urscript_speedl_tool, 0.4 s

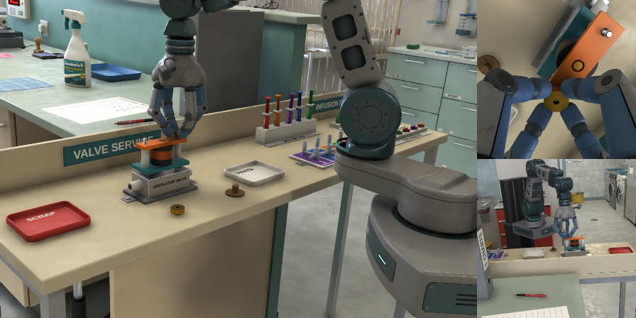R -109 306 1058, 0 100 0, -56 0 83, 21, tips 0 -20 156, 20 0 156, 0 20 156, -20 0 156. Base. Camera 439, 2 33 94, 100 -6 0

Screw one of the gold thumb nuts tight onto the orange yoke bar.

speedl(in_tool([-0.001, -0.001, 0.000, 0.01, 0.00, 2.25]), a=5)
rq_move(245)
set_thumb([0.000, 0.000, 0.000])
set_index([0.000, 0.000, 0.000])
set_middle([0.000, 0.000, 0.000])
set_ring([0.000, 0.000, 0.000])
set_base([0.000, 0.000, 0.000])
